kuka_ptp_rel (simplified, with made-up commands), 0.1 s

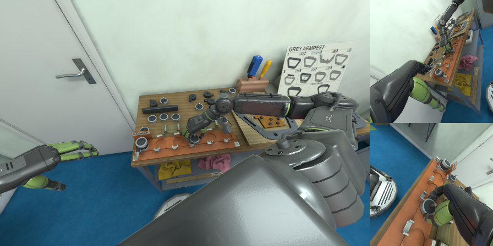R joints 31 78 -51 125 90 -48 -32, 330 -236 37, -2 -1 -100, 37 93 -1, 42, tips 16 20 124, 24 76 125, 7 77 125, -10 43 56, -22 42 51. L joints 50 83 -48 134 114 -44 -30, 334 170 197, 10 -29 -95, -33 89 -31, 96, tips 15 12 123, 21 -106 124, 4 -106 125, -13 -107 122, -28 -104 102. Torso joints 412. Base. Head -30 52. Camera 86 -38 553, 53 -31 -79, -50 -87 0

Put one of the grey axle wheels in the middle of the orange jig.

R: PTP_REL {A1 -0.10, A2 0.07, A3 -0.02, A4 -0.17, A5 0.16, A6 0.11, A7 -0.31}
R: GRIP(26.8)
